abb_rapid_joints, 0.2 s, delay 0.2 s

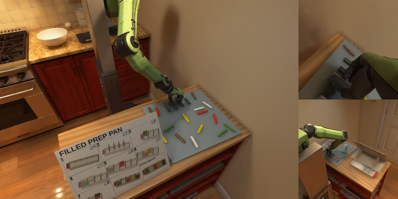R joints -50 54 88 -3 52, 201 -474 49, 0 -7 -100, 100 -2 0, 22, tips 15 28 124, 24 66 125, 6 66 125, -10 40 66. Torso joints 905. Base. Camera -267 -1124 830, 29 66 -69, 91 -42 -1
MoveAbsJ [-50.3,53.6,88.3,-2.9,52.1], vmax, fine, tool0;
g_MoveTo 22.4;
Set_thumb [15.4,28.2,124.5];
Set_index [23.7,65.7,125.4];
Set_middle [5.8,65.5,125.5];
Set_ring [-9.8,40.3,66.0];
Set_torso [905.0];
Set_base [0.0,0.0,0.0];

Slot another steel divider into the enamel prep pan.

MoveAbsJ [-50.2,53.3,88.1,-2.8,51.5], vmax, fine, tool0;
g_MoveTo 13.5;
Set_thumb [15.4,33.2,124.5];
Set_index [23.7,60.7,125.4];
Set_middle [5.8,60.5,125.5];
Set_ring [-9.8,40.5,65.2];
Set_base [0.1,0.0,0.0];
